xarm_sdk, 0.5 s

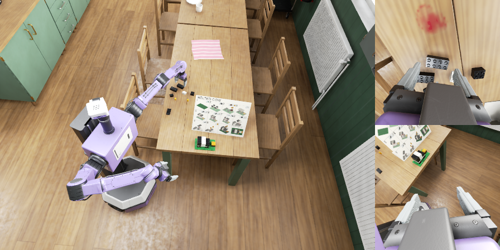R 505 -70 1091, 31 57 -76, 88 -48 0, 94. L 166 825 806, 0 -1 -100, 99 -15 0, 83. Base. Camera 772 -557 2431, -19 51 -84, 91 40 4
right.set_servo_cartesian([505.0, -69.7, 1091.4, -179.9, -40.3, 61.3])
right.set_gripper_position(850)
left.set_servo_cartesian([166.3, 824.8, 806.1, 179.9, 0.6, 81.6])
left.set_gripper_position(753)
base.move(0.0, 0.0, 0.0)

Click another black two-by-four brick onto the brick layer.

right.set_servo_cartesian([505.6, -70.5, 1091.2, -179.9, -40.3, 61.3])
left.set_servo_cartesian([164.3, 831.1, 801.4, 179.9, 0.1, 82.4])
base.move(0.1, 0.0, 0.0)
